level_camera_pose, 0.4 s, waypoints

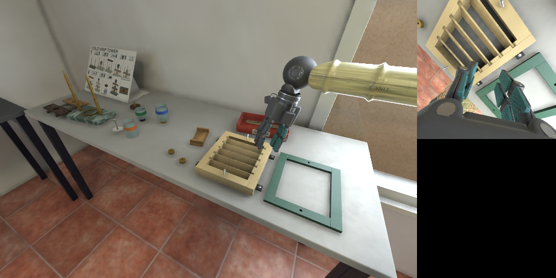R 197 381 502, -23 97 -10, 97 24 5, 47. Base. Camera 498, 0 59 81, 100 0 0
R549595375477597490597524505047 B500500500

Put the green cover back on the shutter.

R558601367495600500592504462047
